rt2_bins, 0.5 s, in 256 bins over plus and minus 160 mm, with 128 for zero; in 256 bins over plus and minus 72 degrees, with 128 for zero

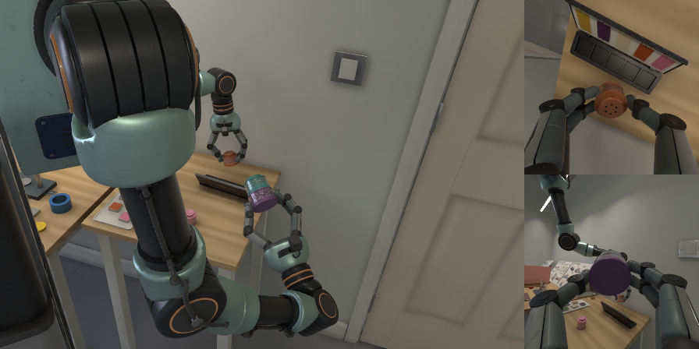R 362 -10 241, 2 91 42, 98 -9 16, 47, tips 0 -36 145, 12 28 146, -12 28 146. L 463 389 86, 8 -15 -99, -89 43 -14, 35, tips 0 26 145, 12 -25 146, -12 -26 146. Base. Camera 4 -591 804, 41 70 -58, 88 -46 7

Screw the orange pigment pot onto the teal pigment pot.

0 128 128 129 134 79 102 191 128 128 128 128 128 128 128 128 128 117 29 170 101 176 211 214 128 128 128 128 128 128 128 128 128 128 128 128
